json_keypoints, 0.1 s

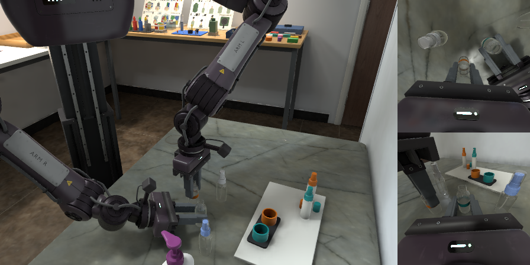R 394 161 34, 22 94 -26, 97 -23 1, 28. L 322 181 52, 0 0 -100, 52 -86 0, 27. Base. Camera 898 -110 573, -77 42 -47, 48 88 -1
{"right": {"points": [367.9, 48.5, 65.5, 371.2, 166.7, 34.3, 417.5, 155.9, 34.5]}, "left": {"points": [321.5, 181.6, 172.0, 333.8, 161.0, 52.1, 309.3, 201.5, 51.9]}, "base": [0.0, 0.0, 0.000]}

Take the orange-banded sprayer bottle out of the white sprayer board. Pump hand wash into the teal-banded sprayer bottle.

{"right": {"points": [367.7, 48.6, 65.3, 375.8, 165.7, 34.3, 412.6, 157.2, 34.5]}, "left": {"points": [321.7, 181.7, 167.3, 331.6, 165.1, 47.4, 312.2, 197.2, 47.2]}}
